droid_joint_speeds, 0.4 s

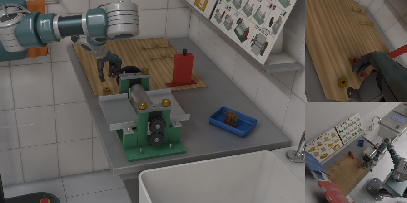R joints 106 30 -128 132 36 -52 93, 408 15 929, 0 -1 -100, 84 55 0, 38, tips 15 20 124, 24 73 125, 6 73 125, -10 40 66, -22 39 60. Torso joints 721. Base. Camera -19 -1477 1739, 33 79 -51, 93 -36 6

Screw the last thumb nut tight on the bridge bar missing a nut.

[-0.04, 0.00, -0.01, -0.03, -0.04, 0.09, -0.10, 0.60, 0.000, 0.000, 0.000, 0.000, 0.000, 0.000, 0.000, 0.000, 0.000, 0.000, 0.000, 0.000, 0.000, 0.000, 0.000, -0.003, 0.000, 0.000, 0.000]
